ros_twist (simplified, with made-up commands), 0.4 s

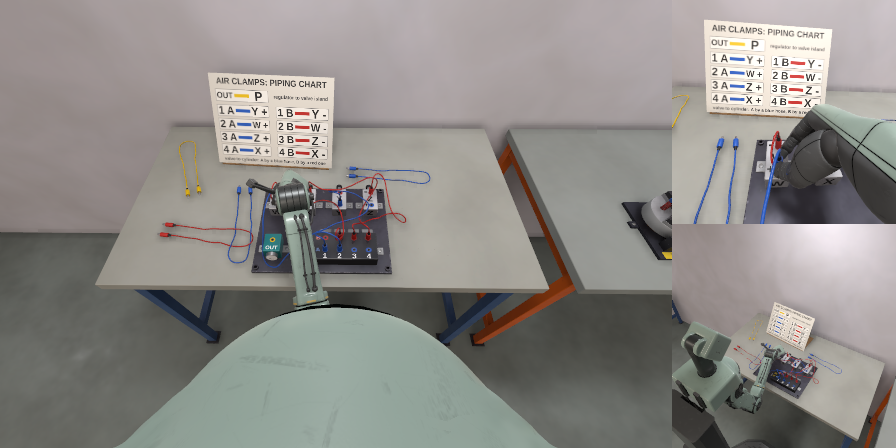R 687 181 87, 17 48 -86, 94 -35 -1, 0, tips 19 43 149, 22 70 151, 8 54 76, -13 52 68. Base. Head 0 56. Camera 101 0 811, 56 0 -83, 0 -100 0

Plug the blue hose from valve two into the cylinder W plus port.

twist: {linear: {x: 0.001, y: 0.000, z: -0.010}, angular: {x: -0.02, y: -0.02, z: 0.00}}
gripper: {position: 0.000}
thumb: {thumb_x: 0.000, thumb_y: 0.000, thumb_z: 0.000}
index: {index_x: 0.000, index_y: 0.000, index_z: 0.000}
middle: {middle_x: 0.000, middle_y: 0.000, middle_z: 0.000}
ring: {ring_x: 0.000, ring_y: 0.000, ring_z: 0.000}
cmd_vel: {linear: {x: 0.000, y: 0.000}, angular: {z: 0.000}}
head: {pan: 0.00, tilt: 0.00}
